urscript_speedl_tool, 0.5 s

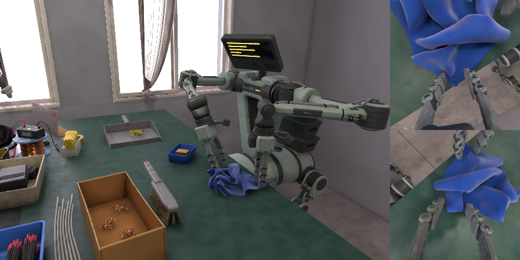R 96 455 933, 36 91 -22, -52 0 -85, 52. L 222 461 848, 0 100 0, -1 0 100, 42. Camera 1244, 0 32 95, 100 0 0

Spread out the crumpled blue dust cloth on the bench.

speedl(in_tool([0.000, 0.000, 0.000, 0.00, 0.00, 0.00]), a=5) # right
rq_move(142) # right
speedl(in_tool([0.000, 0.000, 0.009, 0.00, 0.00, 0.00]), a=5) # left
rq_move(163) # left
